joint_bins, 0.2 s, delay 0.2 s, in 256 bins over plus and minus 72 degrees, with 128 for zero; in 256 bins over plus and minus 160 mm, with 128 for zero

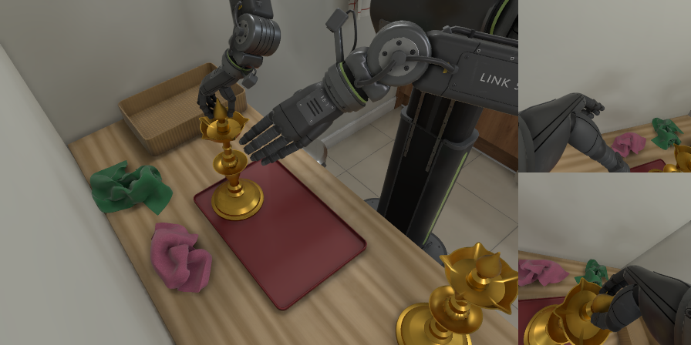R joints 125 27 -134 110 77 -73 122, 533 -174 1163, 0 0 -100, 74 -68 0, 29, tips 11 18 105, 17 59 106, 3 59 106, -10 52 102, -23 54 92. L joints 107 49 -92 106 80 -50 84, 573 82 1319, 6 -64 -77, -100 -9 0, 81, tips 13 10 103, 18 -89 104, 3 -90 105, -11 -90 102, -24 -88 86. Torso joints 881. Base. Camera 815 431 1696, -34 -57 -75, -80 59 -8

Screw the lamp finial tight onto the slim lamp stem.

119 144 139 127 131 146 75 122 129 126 128 128 131 128 128 131 128 128 133 128 128 134 128 128 128 128 128 128 128 128 255 128 128 128 128 128 128 128 128 128 128 128 128 128 128 128 128 128 128 128
